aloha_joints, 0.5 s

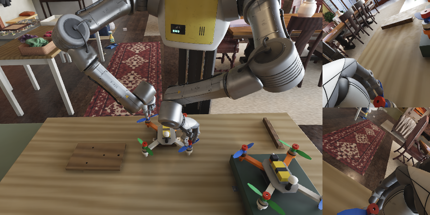R joints 79 30 -130 105 -71 50 53, 274 -156 905, 0 0 -100, -95 -31 0, 16, tips 16 34 134, 26 67 136, 7 66 135, -11 44 71. L joints 74 28 -107 108 103 -71 -115, 382 96 905, 0 0 -100, 93 -37 0, 23, tips 16 -32 134, 26 -71 135, 7 -71 135, -11 -47 61. Torso joints 917. Base. Camera 976 221 1532, -74 -31 -59, -37 93 -3
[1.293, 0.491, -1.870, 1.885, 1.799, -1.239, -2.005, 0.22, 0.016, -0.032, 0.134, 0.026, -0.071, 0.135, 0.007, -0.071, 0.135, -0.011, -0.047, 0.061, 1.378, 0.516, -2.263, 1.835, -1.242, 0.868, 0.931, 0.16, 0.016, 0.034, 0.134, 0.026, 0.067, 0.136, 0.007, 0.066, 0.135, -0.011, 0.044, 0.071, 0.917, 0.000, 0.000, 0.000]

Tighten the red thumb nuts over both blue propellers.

[1.197, 0.717, -1.808, 1.969, 1.808, -0.847, -1.466, 0.29, 0.015, -0.027, 0.134, 0.026, -0.074, 0.135, 0.007, -0.074, 0.135, -0.011, -0.043, 0.071, 1.245, 0.809, -2.223, 1.906, -1.112, 0.513, 1.270, 0.00, 0.017, 0.049, 0.129, 0.024, 0.057, 0.133, 0.006, 0.060, 0.132, -0.011, 0.044, 0.065, 0.918, 0.000, 0.000, 0.000]
